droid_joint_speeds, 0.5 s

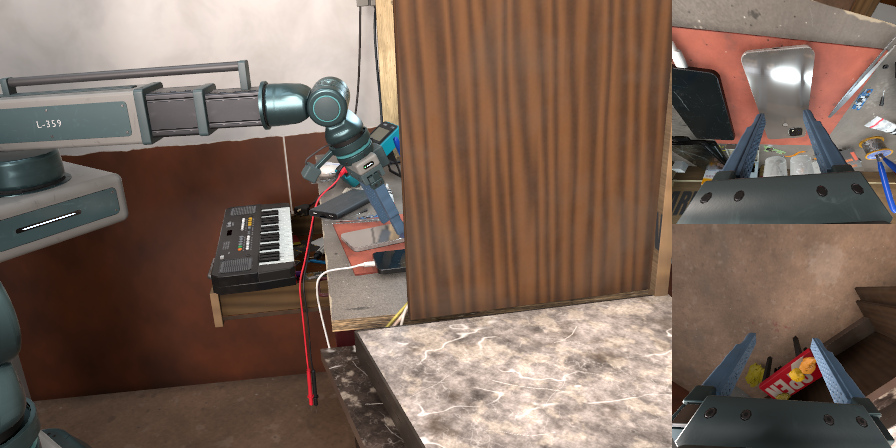R joints 0 149 193 0 -90 0, 793 -169 13, 0 0 -100, 0 100 0, 80. L joints 36 73 70 -10 -69 28, 539 568 32, 19 34 -92, -88 48 0, 55. Torso joints 522. Camera 1184 -248 413, -65 68 -34, 74 67 -8

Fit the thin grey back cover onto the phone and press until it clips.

[0.00, 0.000, 0.000, 0.00, 0.00, 0.00, 0.00, 0.00, 0.001, 0.001, 0.00, 0.00, 0.00, 0.40, 0.000]
